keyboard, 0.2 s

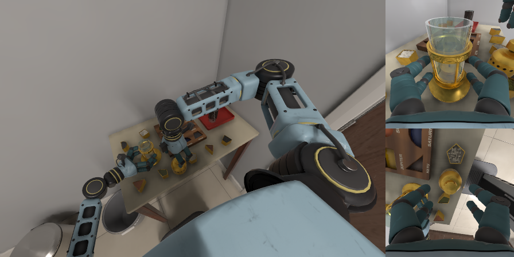R -64 465 246, 0 100 0, 71 0 -70, 69, tips 19 -42 131, 19 42 130, -19 43 131, -19 -43 131. L -211 539 291, 57 27 78, 80 0 -59, 68, tips 18 42 131, 19 -42 131, -19 -42 131, -19 43 131. Base. Head -33 50. Camera 588, 0 77 63, 100 0 0

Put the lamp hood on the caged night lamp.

R> f1
